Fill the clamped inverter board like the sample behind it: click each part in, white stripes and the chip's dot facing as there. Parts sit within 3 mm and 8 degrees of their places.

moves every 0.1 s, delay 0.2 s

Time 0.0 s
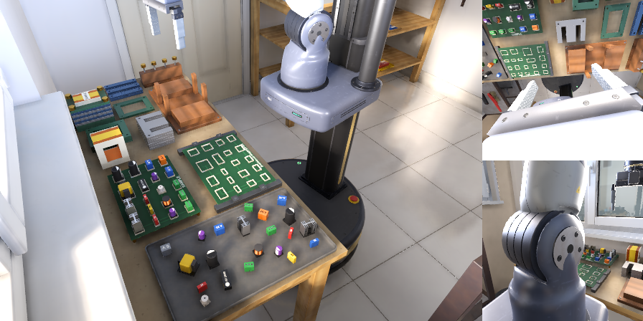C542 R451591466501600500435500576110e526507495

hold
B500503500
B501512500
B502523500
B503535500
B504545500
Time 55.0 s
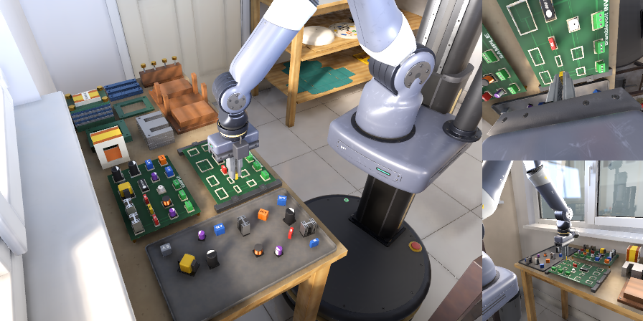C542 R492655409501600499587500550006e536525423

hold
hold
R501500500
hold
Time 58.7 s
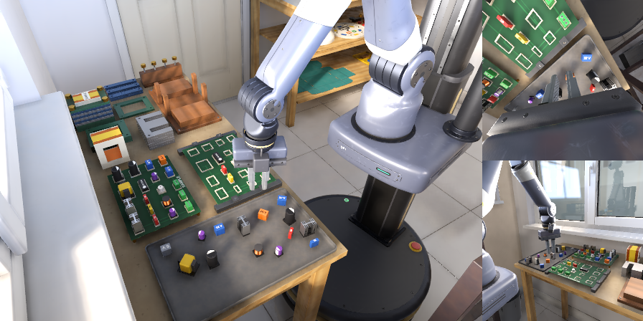C542 R509649389500600501600500502018e549519413

R524515472499518500500
R512514486499509500500
R504508495499504499500
hold
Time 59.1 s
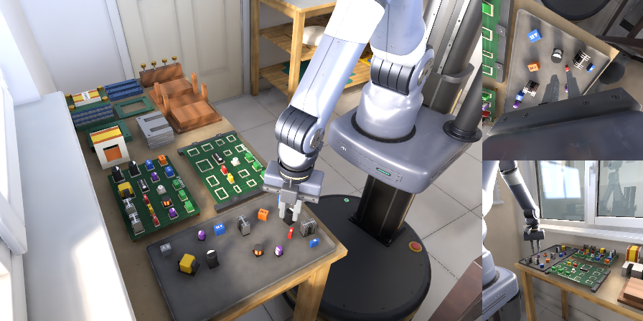C542 R523653372500600501594501466018e555521402

R500500501
hold
hold
hold
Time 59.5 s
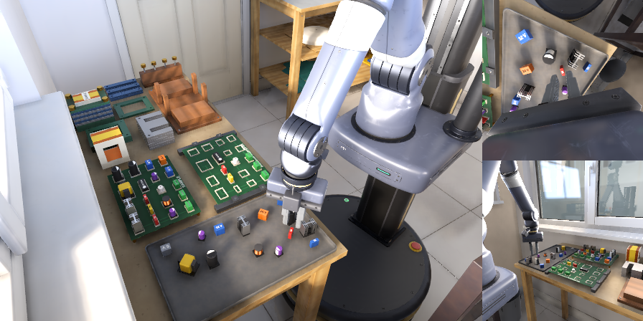C542 R524655370500600500593500463018e554523400

R500505501
R500511500
R500515500
R500516500
R500513501
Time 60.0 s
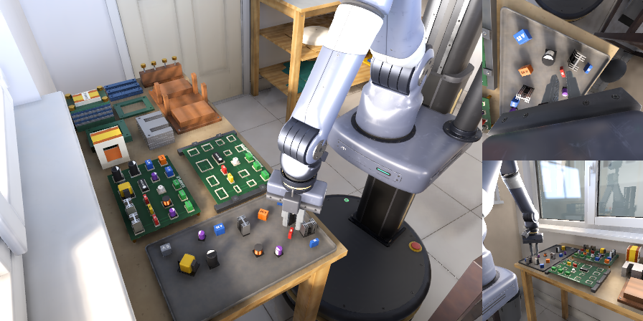C542 R524658370500600500593500463018e553524399

R500508501500499501482
R500503501
R500501500500500500500
hold
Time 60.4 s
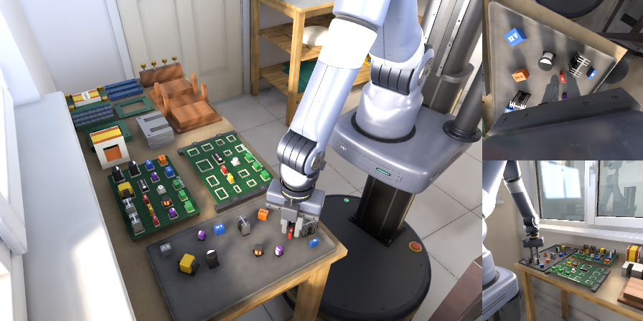C542 R524663370500600500593500463009e550528396

R500499501
R500492502
R498484504500498500500
R490477512500491500500
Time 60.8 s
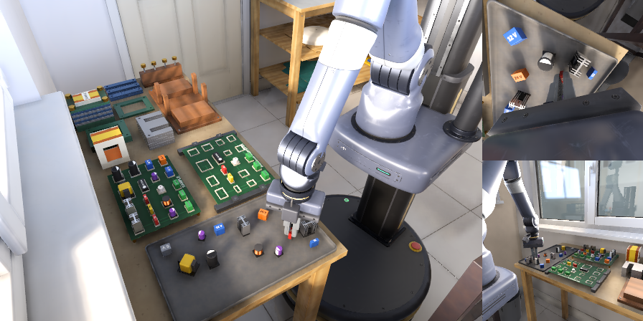C542 R524663370500600500593500463006e550527396

R481475523500484500500
R470478535500475500500
R463486543500469500500
R460494547501466500500
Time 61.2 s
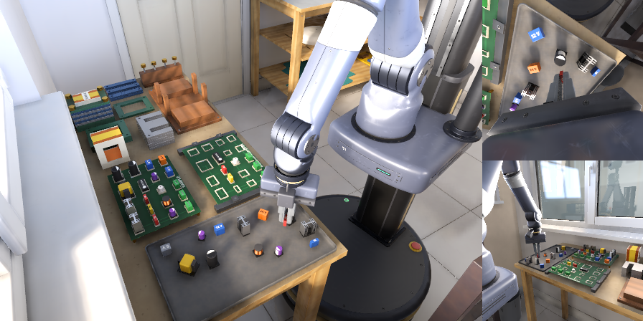C542 R520655375500600500597500475006e552522403

R460501546501466501500
R464508541501469501500
R471513534501474501500
R482515522501483501500
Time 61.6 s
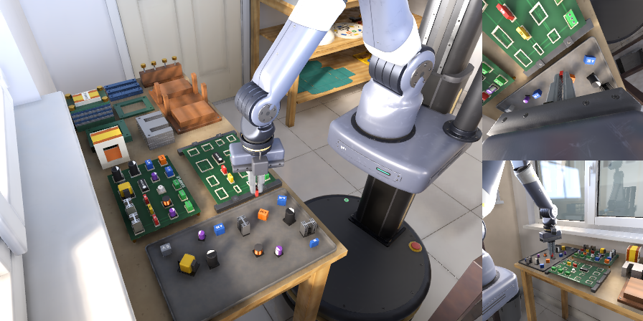C542 R501652396500600499596500529006e542523417

R491512510500492500500
R497507503500497500500
hold
hold
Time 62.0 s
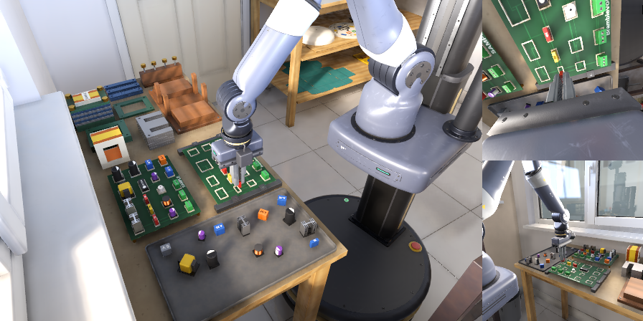C542 R494658404501600500587500549006e536526419

hold
R500502500
R500505500
R500508500
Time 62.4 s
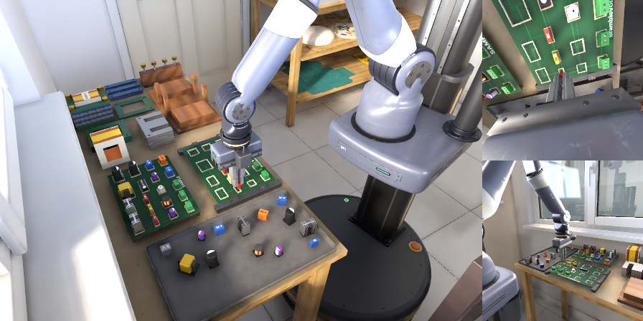C542 R494658404500600500587500549006e536526419

R500509500
R500512500
R501516500
R501517500
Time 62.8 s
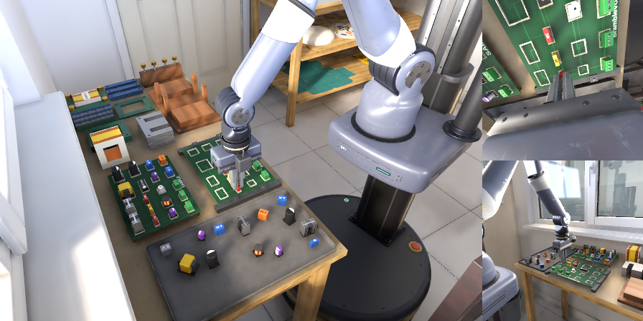C542 R494660404500600500587500549006e534528418

R501518500
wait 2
R501508500
R501501501
R501500501
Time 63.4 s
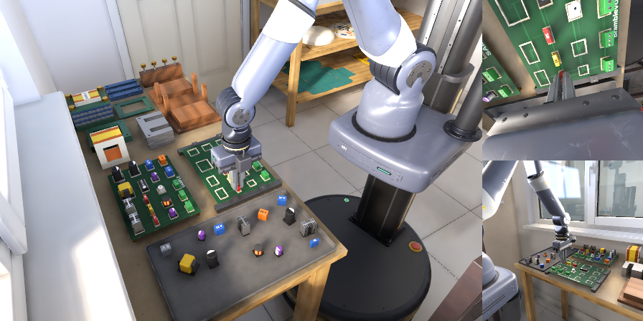C542 R494661404500600500587500549006e534528418

R501500500500500500510
R501499500500500500509
R500499500
R500499501
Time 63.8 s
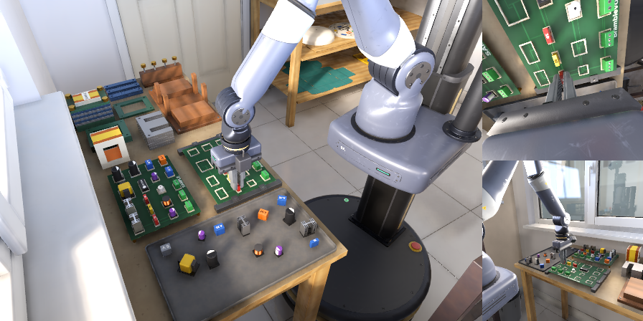C542 R494661404500600500587500549016e534528418

R500498501
R500492501
R500485500
R500483498500496500500
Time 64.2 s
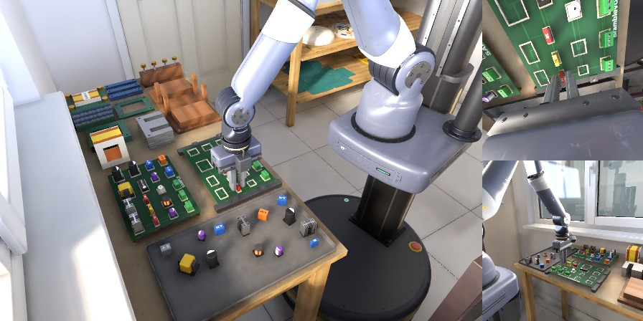C542 R494660404500600500587500549015e534528418

R499484493500491500500
R496488485500480500500
R493492478500469500510
R492496475501464500500
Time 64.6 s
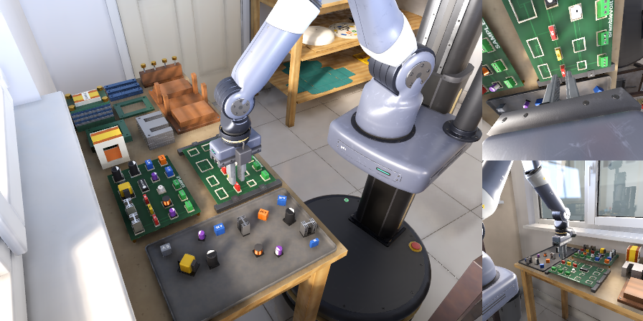C542 R493653402500600500582500557015e539524418

R492498474500463500500
R492499475500464500500
R492501475500464500500
R492502474500463500500
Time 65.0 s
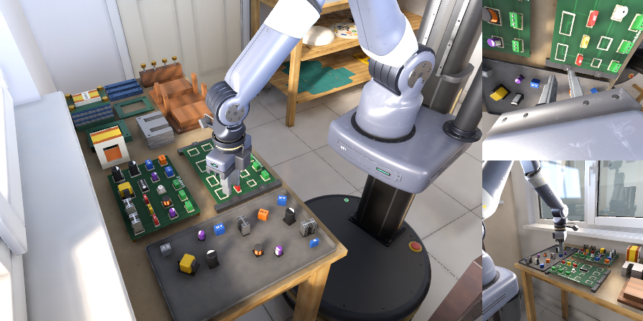C542 R490652392500600500547500588025e538526414

R492505475500464500500
R491508474500464501500
R492511477500466500500
R495513484500476500500
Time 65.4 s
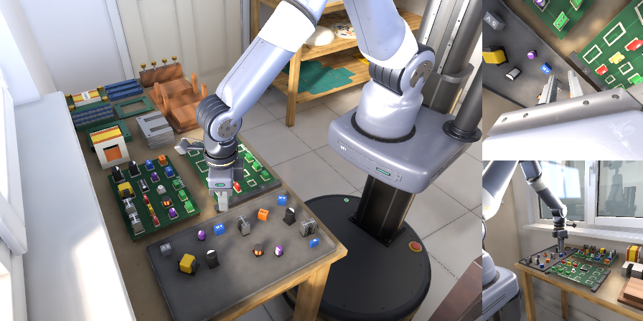C542 R486653380500600500488500599025e535532406

R498512492499487500500
R500507497
hold
hold
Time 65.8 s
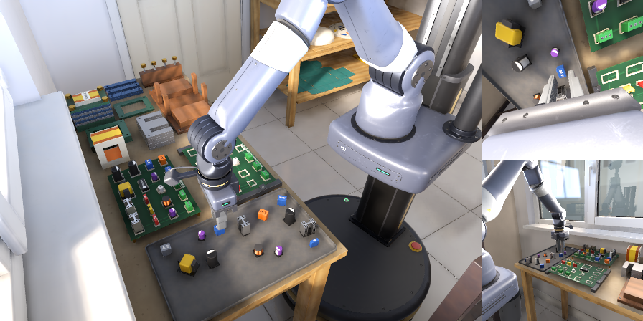C542 R484658374500600500459500591025e533536403

hold
hold
hold
R500499501
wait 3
R501505501500499500500
R501511501
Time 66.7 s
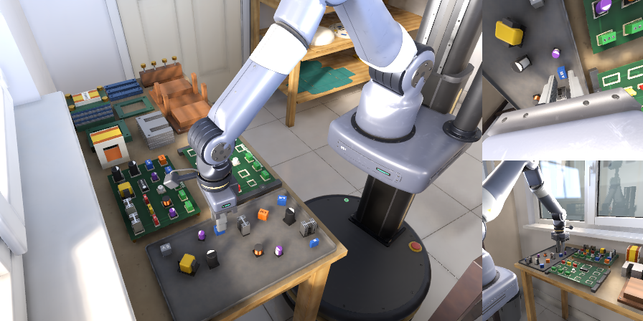C542 R484659373500600500458500591025e532537403

R500513501500499500500
R500511500500499501475
R500506500
R501502501500500500500
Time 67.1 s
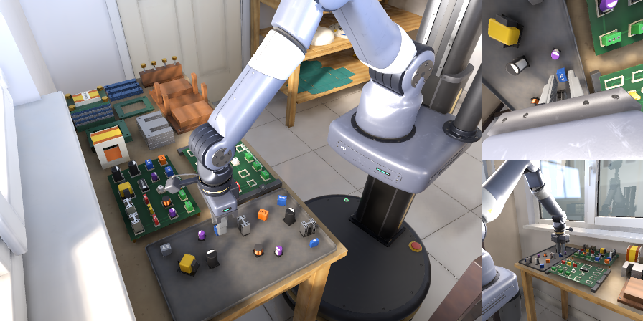C542 R484663373500600500457500590025e530539402

hold
R501499501
R501493504500502500500
R500485510500505500500
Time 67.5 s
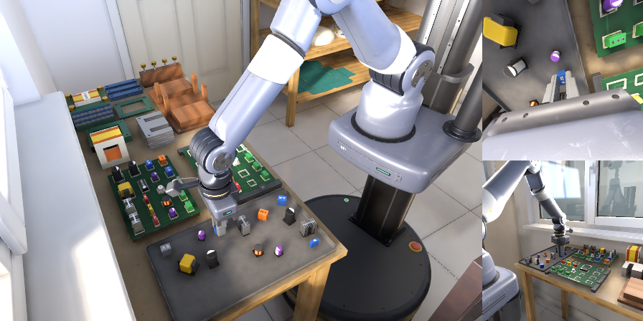C542 R484664373500600500457500590015e530540401

R499479527500514500500
R499478543500523500500
R498481555500530500500
R499487561500533500500
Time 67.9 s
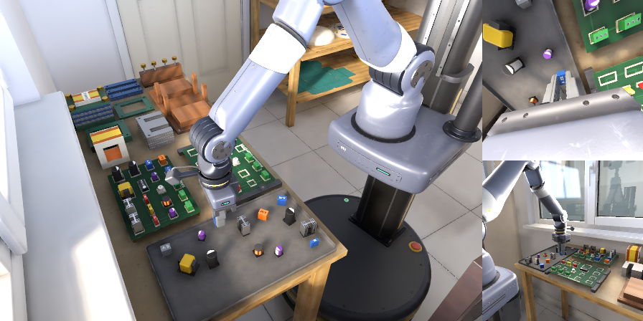C542 R484659379500600500466500594015e532535405

R499492563500534500500
R498495564500534500500
R497497563500534500500
R498500563500534500500
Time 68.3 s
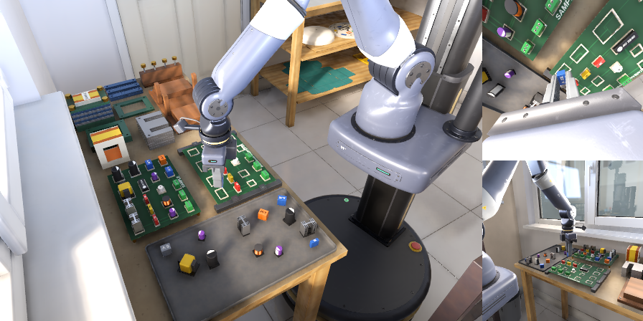C542 R482653407500600499520501598015e534527424

R498502562501534500500
R498505561501534500500
R498508556500530500500
R498510547500525500500
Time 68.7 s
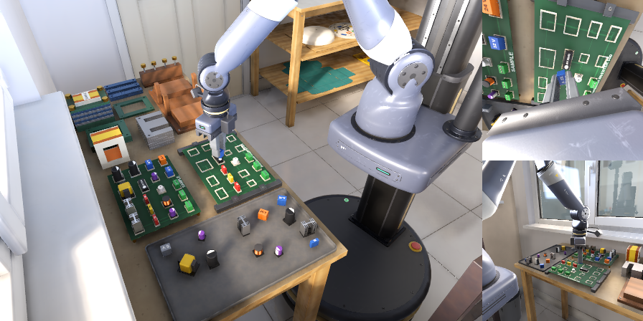C542 R481653431500600499561501579015e533526435

R499510530501517500500
R500510516501509500500
R500506507
hold
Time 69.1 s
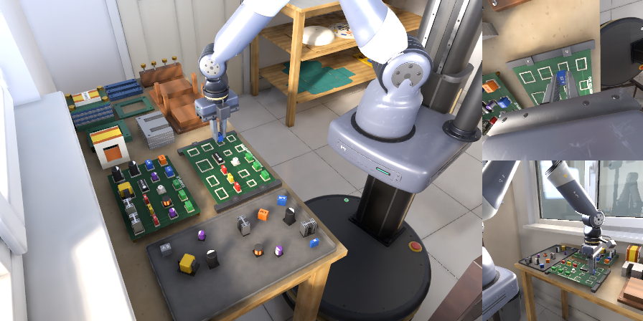C542 R481657452500600500587500550015e529529446

R500499499500500500500
R501499499
hold
R501500498
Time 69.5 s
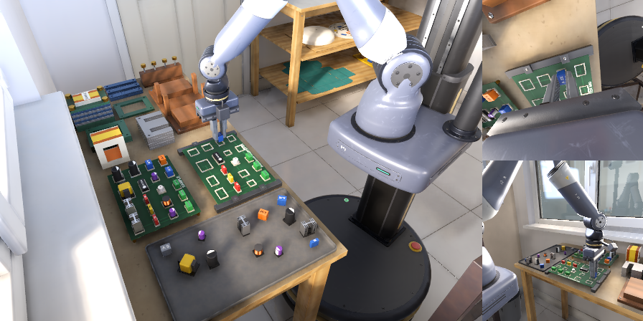C542 R480659453500600500587500549015e529530446

R501502497501500500500
R501503498
R501504499
R501506500
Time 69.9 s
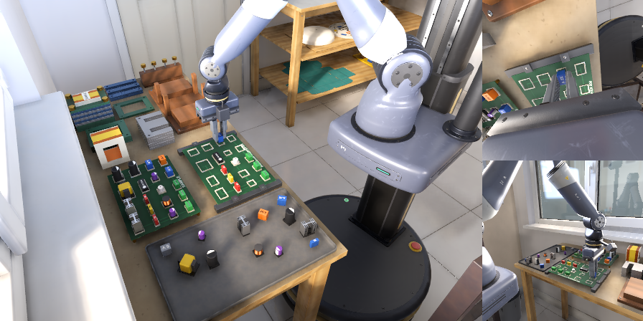C542 R481659452500600501587500549015e528530446

R500508500
R500512500
R500518500
R500519500
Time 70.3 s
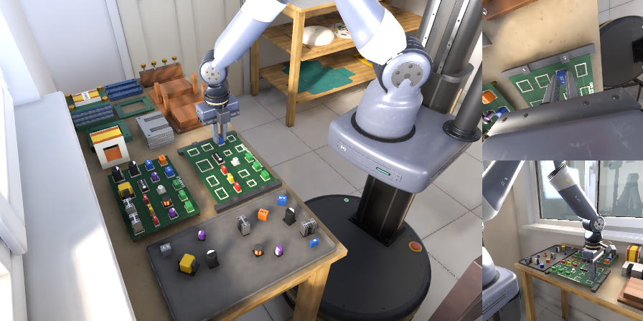C542 R481661452500600501587499549015e527531446

hold
hold
R501509500
R501501501
R501499501
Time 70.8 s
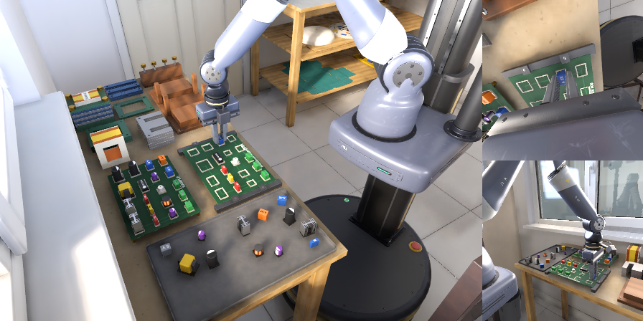C542 R481661452500600501587500549015e527531446

R501499501500500500510
R500499501500500500509
hold
hold
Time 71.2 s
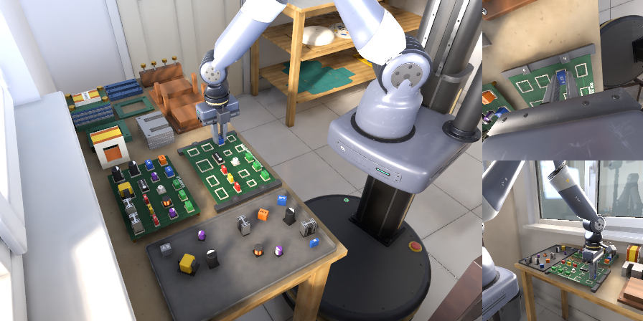C542 R481661452500600501587500549022e527531446

R501498499
R502492497
R504484493500498500500
R509476480500494500500
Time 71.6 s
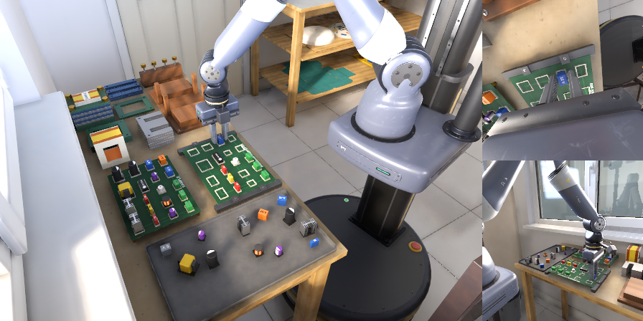C542 R481661452500600501587500549024e527531446

R515473465500490500503
R520477453500487500500
R523483447500485500500
R524490444500484500500
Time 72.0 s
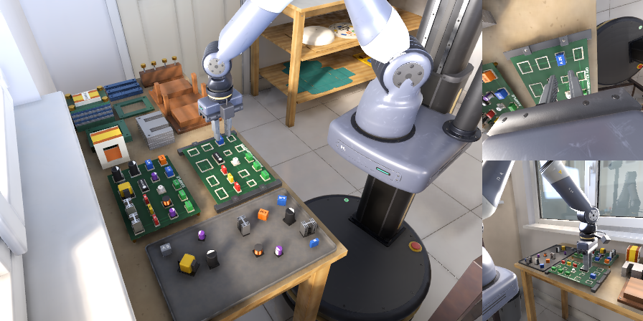C542 R484652444500600501583500556024e535524441

R524495443499484500500
R524499442499484500500
R524503443499484499500
R524508443499484499500
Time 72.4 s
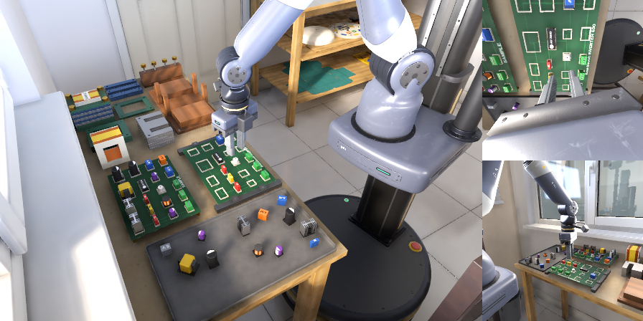C542 R494647420499600501568500573027e544519429

R523512444499485500500
R521518452499487500500
R516522461499489500500
R509521477499493499500
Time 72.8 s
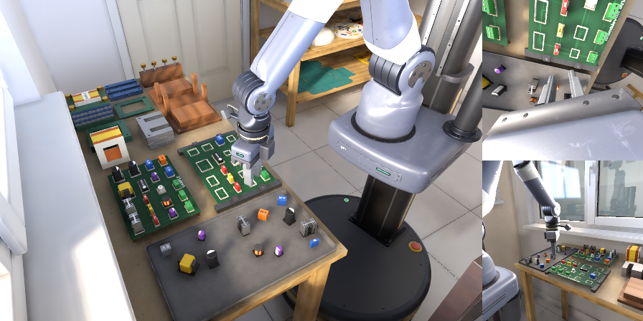C542 R506650393499600501547500588027e547521413

R504516490
R501509498499499500500
hold
R501500501
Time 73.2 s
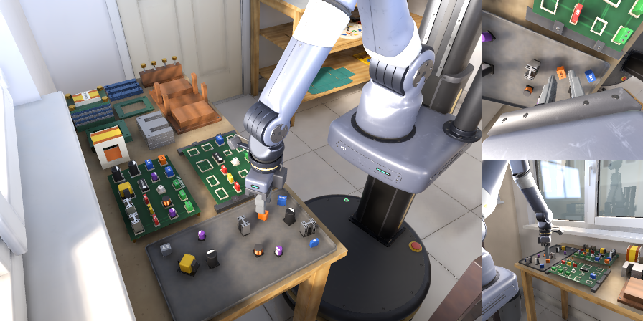C542 R509658384500600500539500592027e544525407

hold
R500500500
R500506500
R500512499
